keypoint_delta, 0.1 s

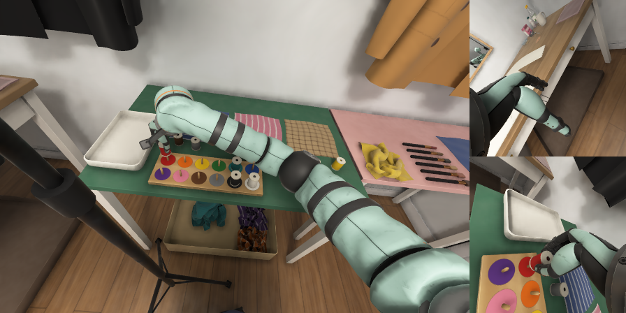R -164 405 372, 0 100 0, -66 0 75, 22, tips 13 20 104, 18 53 106, 4 55 105. L -590 319 -1, 0 100 0, 90 0 -44, 81, tips 13 10 103, 18 -89 104, 3 -89 105. Base. Head -20 32. Camera 486, 8 75 65, 99 -11 0

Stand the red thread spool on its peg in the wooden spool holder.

R500506500491500512511499490t501512497i499491497m500496499 L500500500 B500500500 E500501
